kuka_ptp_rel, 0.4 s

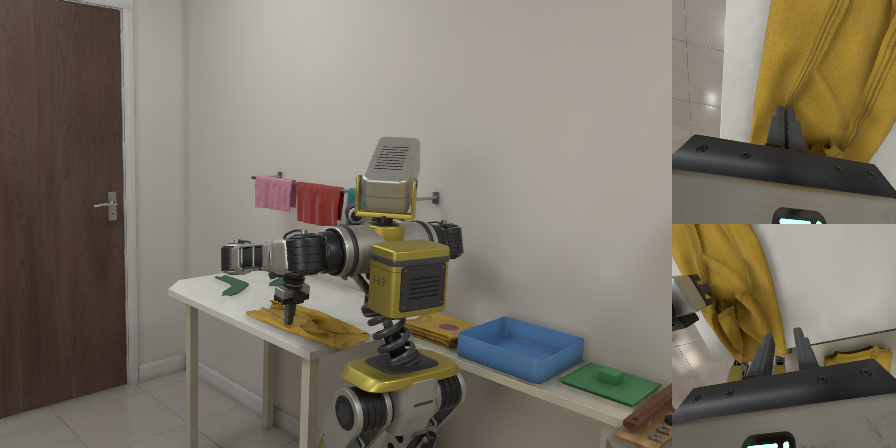R joints 76 41 -67 110 81 -103 53, 431 -157 172, 8 2 -100, 21 -98 0, 28. L joints 77 15 -95 81 71 -79 81, 492 29 25, 14 3 -99, 21 -98 0, 2. Torso joints 396. Base. Camera -1170 910 649, 84 -53 -16, -53 -85 4

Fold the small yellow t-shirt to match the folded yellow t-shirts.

L: PTP_REL {A1 0.36, A2 -0.13, A3 0.29, A4 0.11, A5 0.27, A6 -0.48, A7 0.07}
L: GRIP(0.0)
